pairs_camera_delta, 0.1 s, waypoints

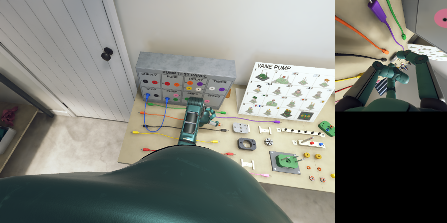R 247 46 879, 75 17 64, 63 -50 -60, 34, tips 0 29 106, 21 12 153, -20 12 153. Base. Head 18 61. Camera 1688, 0 -49 -87

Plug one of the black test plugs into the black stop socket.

position x=+19 y=+8 z=+5 rotation rx=-0.1 ry=+2.2 rz=+3.8 thumb thumb_x=+0 thumb_y=+0 thumb_z=+0 index index_x=+0 index_y=+0 index_z=-1 middle middle_x=-1 middle_y=+1 middle_z=-1 | base forward=+0 left=+0 turn_left=+0.1 | head pan=-0.1 tilt=+0.0
